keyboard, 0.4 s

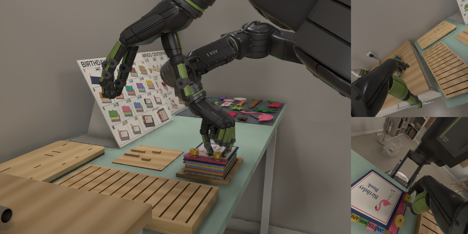R 109 286 850, 0 100 1, 94 0 -34, 8, tips 14 31 124, 16 63 125, 7 45 63, -10 43 56, -22 42 51. L -38 92 557, 0 100 0, 96 0 -29, 96, tips 15 12 123, 21 -106 124, 4 -106 125, -13 -107 122, -28 -104 102. Base. Camera 331, 0 23 97, 100 -2 0

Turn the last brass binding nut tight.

R> e13 x8 thumb 1 1 -1 index 0 -1 0
